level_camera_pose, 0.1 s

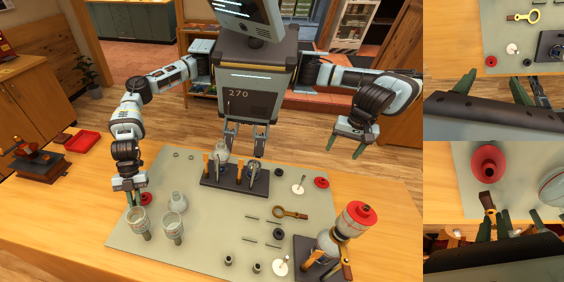R -281 664 380, 8 86 -50, 98 1 17, 13. L 444 510 494, 0 100 0, -87 0 49, 73. Base. Camera 750, -1 68 73, 100 1 0
R430666345508586450598501517013 L611628373500600500413500549073 B500500500

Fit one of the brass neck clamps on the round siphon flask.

R433663350516586452594501533000 L611628374
